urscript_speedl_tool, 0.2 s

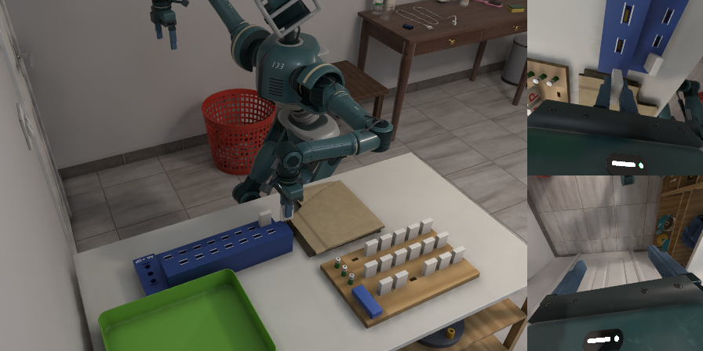R -360 724 1766, 0 100 0, 57 0 -82, 110. L 73 997 1118, 0 100 0, -44 0 90, 15. Base. Camera 1141, 0 61 79, 100 0 0

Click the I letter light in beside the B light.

speedl(in_tool([0.000, 0.000, 0.000, 0.00, 0.00, 0.00]), a=5) # right
rq_move(0) # right
speedl(in_tool([0.157, 0.172, -0.040, 0.00, 0.00, 0.00]), a=5) # left
rq_move(255) # left
set_base([0.000, 0.000, 0.00])
